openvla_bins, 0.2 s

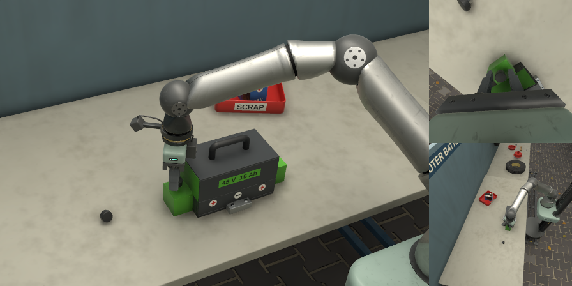R -91 82 1473, -7 78 63, 5 -62 78, 34. Camera 1918, 6 -78 -63

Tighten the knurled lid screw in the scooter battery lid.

128 130 127 135 58 71 91
